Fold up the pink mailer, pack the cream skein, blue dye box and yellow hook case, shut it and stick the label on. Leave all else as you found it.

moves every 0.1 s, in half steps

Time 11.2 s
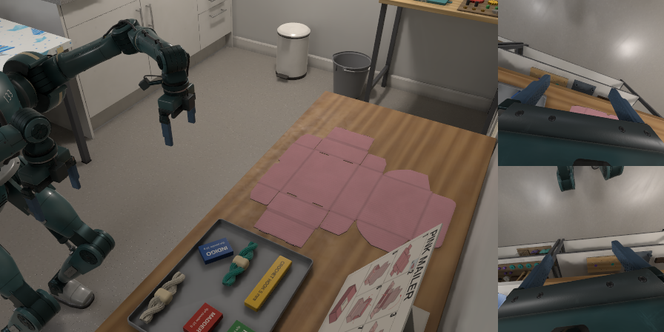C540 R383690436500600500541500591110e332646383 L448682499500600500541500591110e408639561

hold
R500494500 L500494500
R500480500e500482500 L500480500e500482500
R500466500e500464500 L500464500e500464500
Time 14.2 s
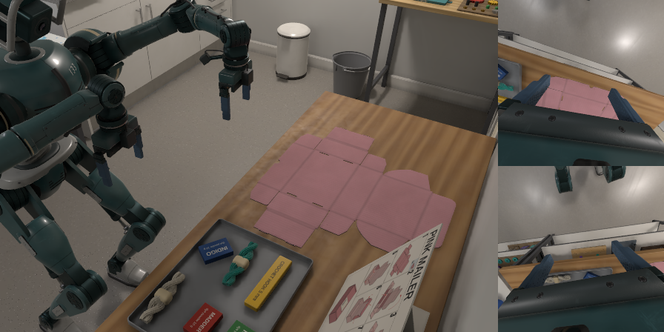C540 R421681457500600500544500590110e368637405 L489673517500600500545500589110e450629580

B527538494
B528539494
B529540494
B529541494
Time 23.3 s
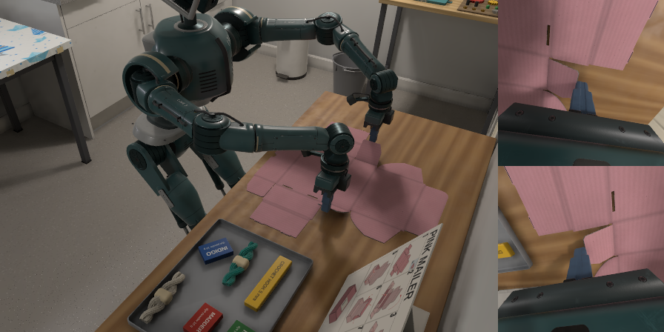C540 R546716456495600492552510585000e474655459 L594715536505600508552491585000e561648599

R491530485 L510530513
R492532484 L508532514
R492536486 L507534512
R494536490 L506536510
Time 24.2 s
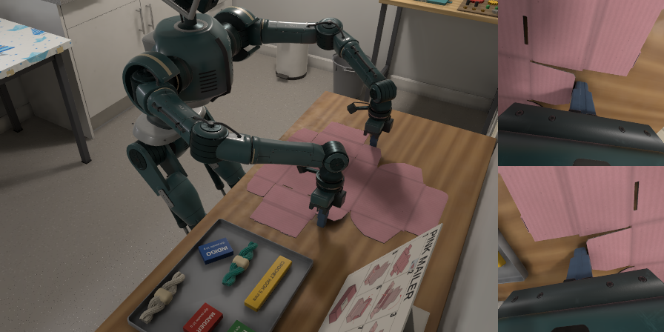C540 R543726452495600492552510585000e472660458 L597725539504600507552491585000e562653601

R502498503 L499500494
R504494507 L497496490
R507480512 L493480488
R509466515502502499500 L491464485498502501500
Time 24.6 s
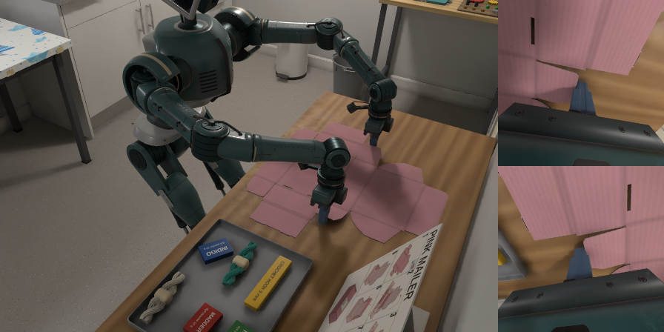C540 R544723453495600492552510585000e473659458 L596722538504600508552491585000e562653600

R512460521503500498500 L488458479497502502500e495474491
R514464524505500497500 L486462476497500502500
R516468527 L484468473497500502500
R519472531503500498500 L480472470495500503500
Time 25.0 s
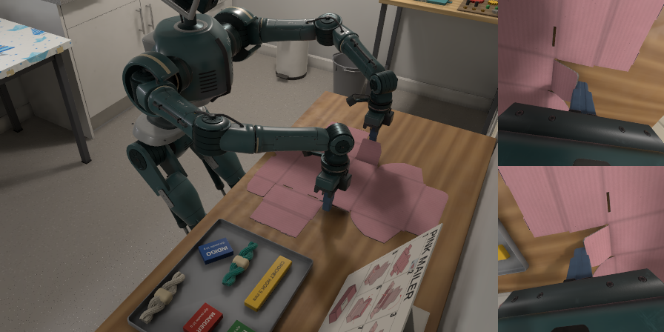C540 R547715458496600494553507585000e474656459 L593715533503600505552494585000e561648598

R521478534505500497500 L478478467495500503500
R522484536505500497500 L478484464495500503500
R524490539505500497500 L476490461
R525496541 L476494461497500502500
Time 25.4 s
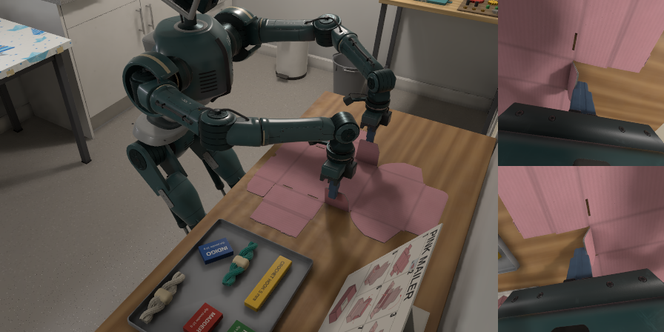C540 R551712465498600497553503585000e478654462 L589711526502600502552497585000e559647594

R525502541503500498500 L476500461495500503500
R525508541505500497500 L476506461495500503500
R523514538507500496500 L476516461495500503500
R522522536505500497500 L477522462495500503500
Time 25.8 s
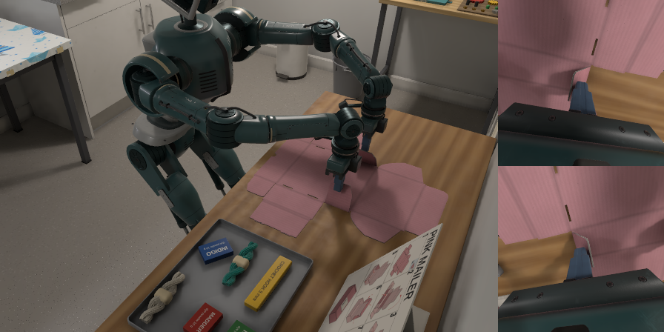C540 R557714474501600501553498585000e482656466 L583713517499600499552502585000e558649588

R521528532505500497500 L481528469495500503500e492510479
R519534528505500497500 L484534473495500503500
R512538521 L488538479
R509540515 L491538485
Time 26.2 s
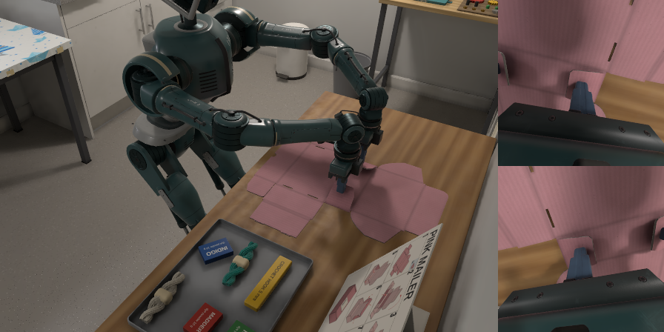C540 R560721480502600504553496585000e485659469 L580720512497600496552505585000e556653584

R505534509 L495534491
R503528505 L497528495
R501516502 L498516497
L499514498
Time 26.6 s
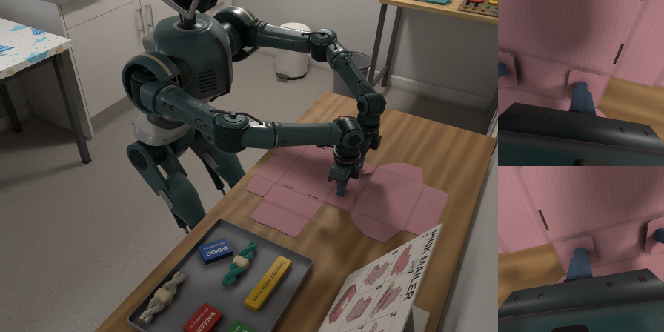C540 R561724480503600504553496585000e486662471 L579723511498600496552505585000e556655583

hold
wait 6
R500508500 L499510498
R499492498 L501494502
R496472493 L504474507
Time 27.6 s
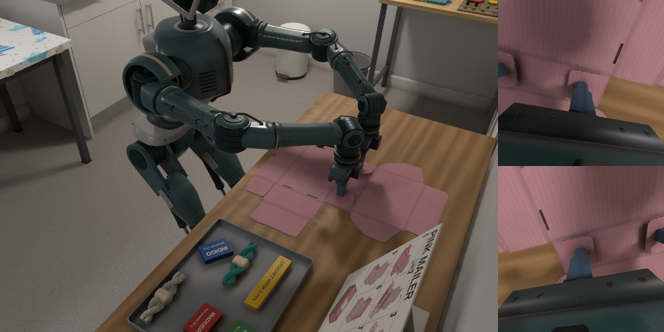C540 R561723480502600504553496585000e485662470 L579722511497600496552505585000e556655583

R488452479498500501500 L511452519502500499500
R479444468495500503500 L519444531503500498500
R473454455493500504500 L527454542505500497500
R469468449493500504500 L532468553507500496500e512474532
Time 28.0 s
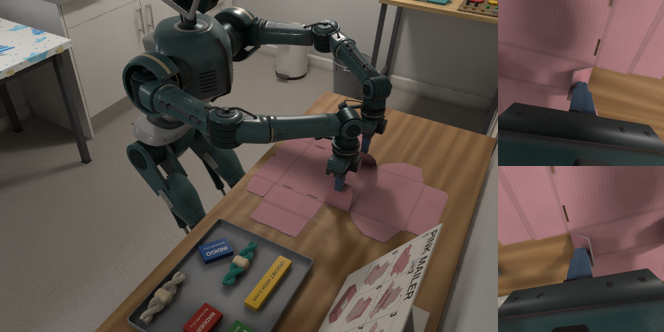C540 R556713473500600500553500585000e482656467 L584712518499600499553502585000e558650588

R464486440493500504500 L536486560507500496500e512478539
R458498441493500504500 L532500565507500496500
R437506473 L496506568505500497500
R416506508498500504500 L456506571503500498500
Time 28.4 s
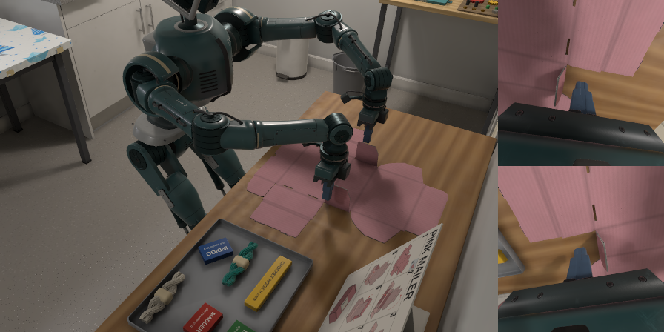C540 R545713465498600497553504585000e474654459 L586712532502600503553497585000e561646599

R406504526 L433502571503500498500
R408504530497500502500 L430504570e505476574
R408506530e430490465 L432506569504500500500e500480570
R406506531498500504500 L431506572e498488571
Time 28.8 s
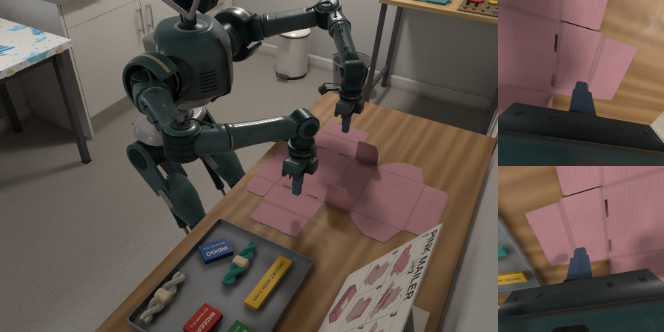C540 R525713471497600495553506585000e458653450 L571713547504600505553494585000e562642616

R405506529 L431506572503500501500e496492568
R405506529499500503500 L432504569503500501500
R405506529498500501500 L432504569504500500500
R410510528497500502500 L435512567
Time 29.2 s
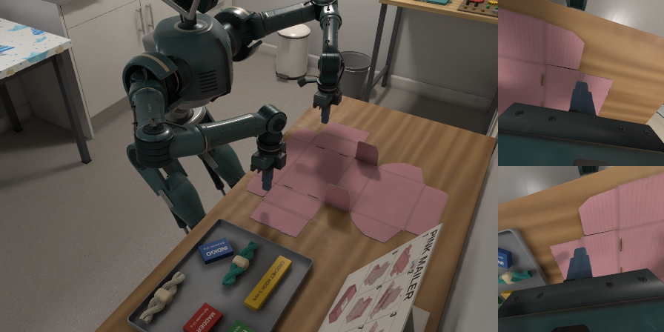C540 R505715477496600493552508585000e444653445 L557714562504600507553492585000e561640630

R433536521 L451538550502498499500
R460562515 L469562530502498499500e503522512
R483550506 L487548513503500501500e503514498
L495518503e502506496
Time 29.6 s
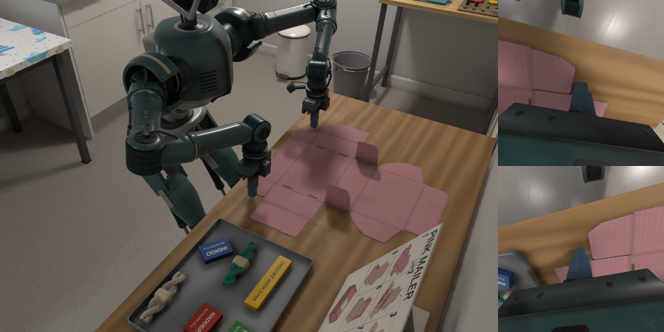C540 R497724480495600492552509585000e438657444 L551723568504600508552491585000e561644634

L500500500e501500502
Le500498500
hold
R500500500
R501502502 L500502500
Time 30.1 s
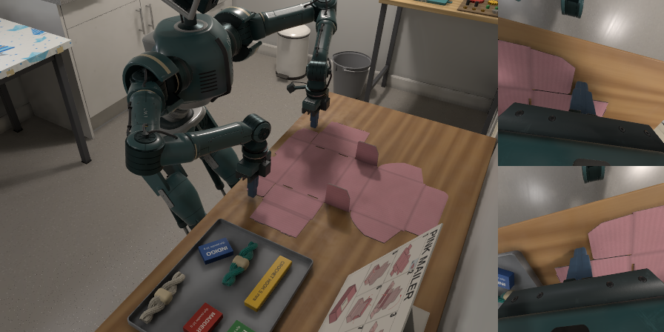C540 R497723480495600493552509585000e438657444 L551723568504600508552491585000e561644634

R501510506 L497510499
R502520508501500502500 L495518496
R504516511 L492516491
R506506510 L493506488
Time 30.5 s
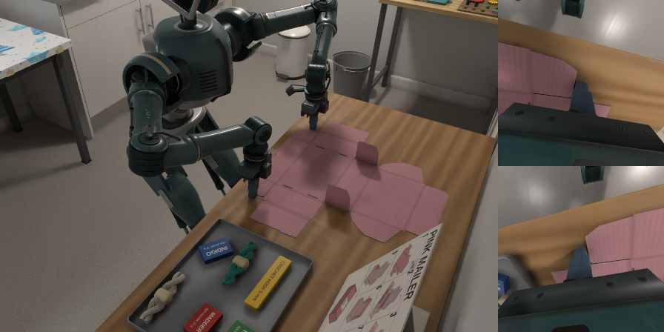C540 R497726481494600493552509585000e439658444 L550725567504600508552491585000e561645632

R506500510
L497500495
R502492503 L498492497
R502482503 L497484495
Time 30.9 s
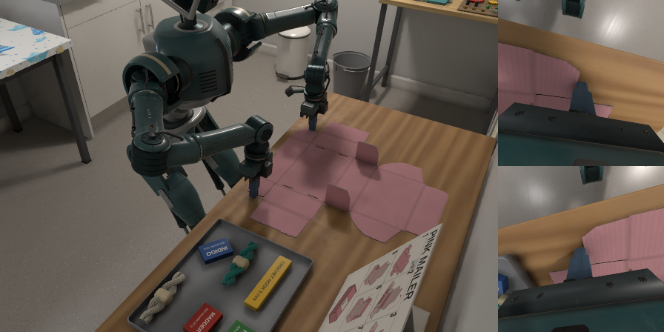C540 R498726482494600492552510585000e441658444 L550725567505600509552490585000e562645631

R503474505 L497476495
R504474507 L496472493
R506472510 L494472490
R507470512 L493472488
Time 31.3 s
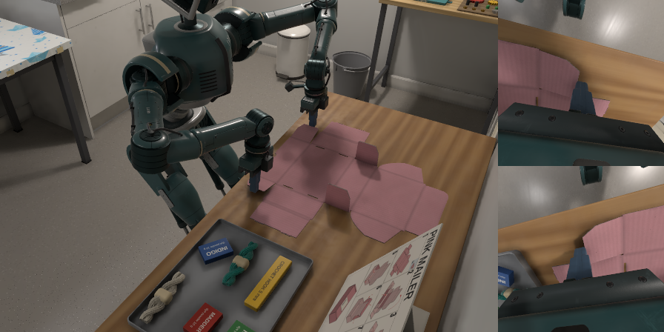C540 R498720483494600492552510585000e441656444 L549720566505600509552490585000e561643632

R508472514 L492472486
R508476514 L492474486
R506484510 L493484488
hold
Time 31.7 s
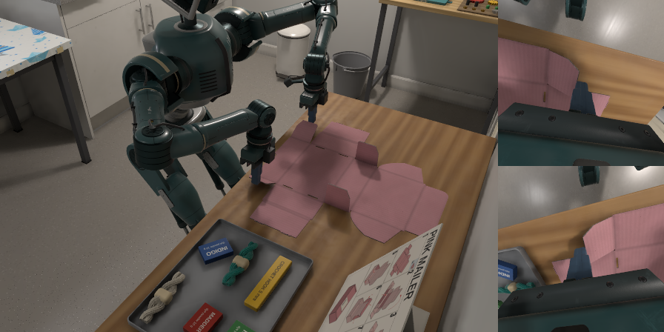C540 R500715485494600492552510585000e443654445 L548715564505600509552490585000e561640630

R498510497 L502510503
R494522490 L506522510e500506512
R492530486 L508530514e500510512
R492532486 L508532514e500510512
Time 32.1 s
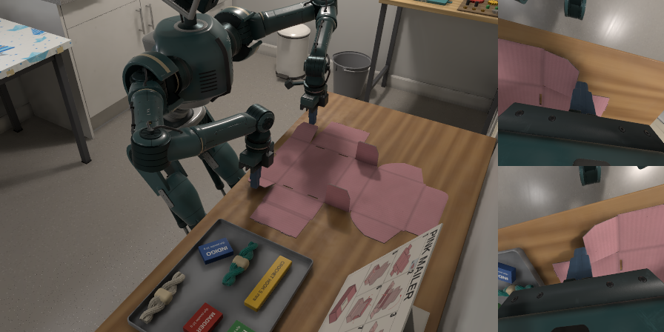C540 R499719483494600493552509585000e441656444 L549718566505600508552491585000e561642632

R493536488 L507536512e502516511
R494536490e492510498 L505536509
R497522495e497502499 L503524505
R499508498
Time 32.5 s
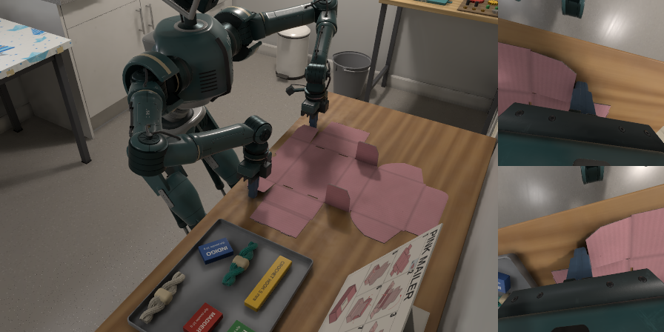C540 R497726481494600493552509585000e439658444 L551725567504600508552491585000e561644633

hold
hold
R502498503 L498498497
R505494509 L495494491
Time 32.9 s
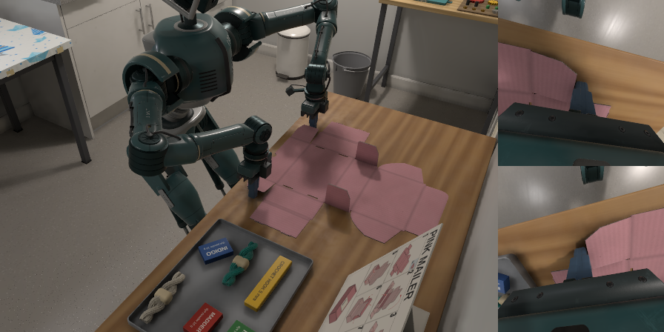C540 R498726481494600493552509585000e439658444 L550725567504600508552491585000e561644632

R507480512 L493480488498500501500
R508466514502500499500 L491466485
R511460519503500498500 L489460481497500502500
R516462523503500498500 L486462476495500503500
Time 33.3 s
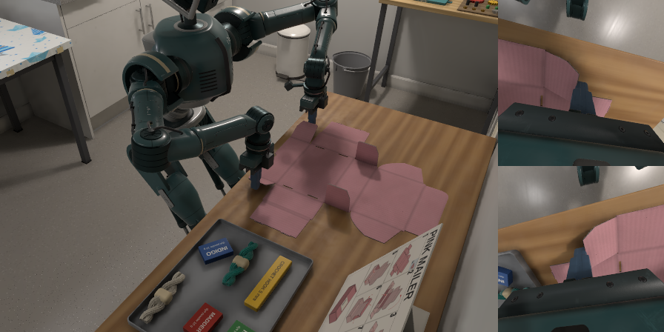C540 R500719484495600494552508585000e441655444 L548718564504600506552493585000e561642631

R518466526503500498500 L484466473
R520470530504500495500 L483470471497500502500
R520476533504500495500 L480476467495500503500
R522482536505500497500 L478482464495500503500
